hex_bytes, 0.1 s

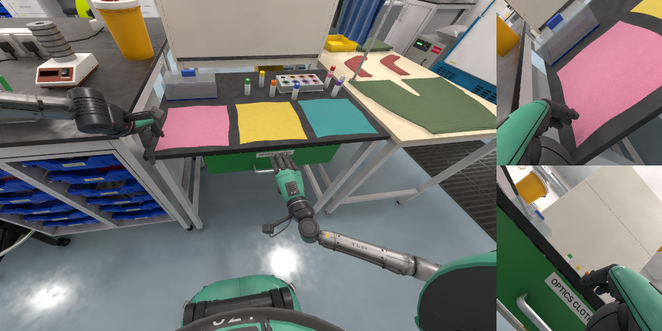R 114 477 344, -5 61 79, -27 -77 58, 96, tips 15 -12 123, 21 106 124, 4 106 125, -13 107 122, -28 104 102. L -279 376 368, 0 100 0, 14 0 -99, 96, tips 15 12 123, 21 -106 124, 4 -106 125, -13 -107 122, -28 -104 102. Base. Head -8 42. Camera 1249, 2 78 62, 100 -2 0

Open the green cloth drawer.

8037CA7FF82A82B899000800800800800800800800800800800800800800800800800800800800800800000800800800800800800800800800800800800800800800800800800800800
